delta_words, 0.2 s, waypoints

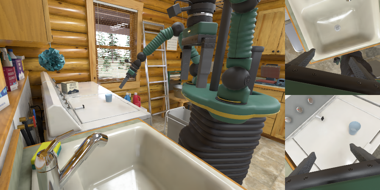R -150 236 1099, -55 83 0, 1 1 100, 110. L 148 65 422, 0 100 0, -9 0 100, 110. Base. Camera 423, 1 27 96, 100 -4 0

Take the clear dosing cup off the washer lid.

R left 35 down 26 away 49 tipaway 1 cw 5 tipleft 10 L right 0 tipaway 0 B500500500
